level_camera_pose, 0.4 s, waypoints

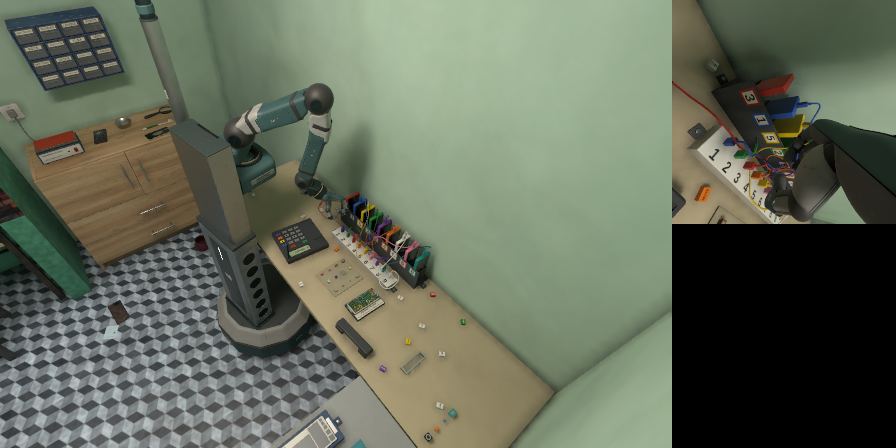R 33 1091 1067, 26 83 -49, 89 0 47, 12, tips 17 28 107, 17 66 108, 6 44 74. Base. Camera 1249, 1 73 69, 100 -1 0
R508773517526583451589500547012t500500500i500500500m500500500 B500500500

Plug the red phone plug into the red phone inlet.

R496773532496597477596511527012m500500501
